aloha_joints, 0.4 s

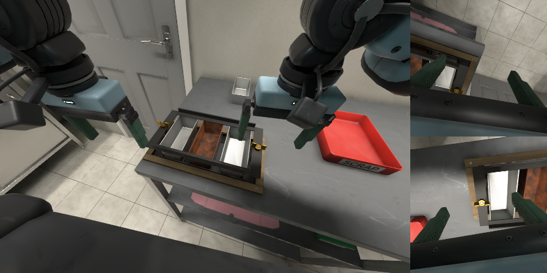R joints 140 29 -85 112 -70 97 -95, 419 -89 144, 1 0 -100, 0 100 0, 110. L joints 151 58 -91 130 -63 97 -106, 359 232 147, 1 0 -100, 0 100 0, 110. Torso joints 331. Base. Head 11 50. Camera 209 12 369, 64 12 -76, 18 -98 0
[2.634, 1.011, -1.593, 2.277, -1.106, 1.700, -1.846, 1.00, 2.452, 0.506, -1.476, 1.947, -1.219, 1.694, -1.666, 1.00, 0.331, 0.000, 0.000, 0.000, 0.184, 0.868]

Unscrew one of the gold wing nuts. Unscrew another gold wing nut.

[2.637, 1.009, -1.591, 2.282, -1.100, 1.700, -1.839, 1.00, 2.454, 0.511, -1.474, 1.955, -1.216, 1.693, -1.661, 1.00, 0.331, 0.082, 0.035, -0.026, 0.184, 0.868]
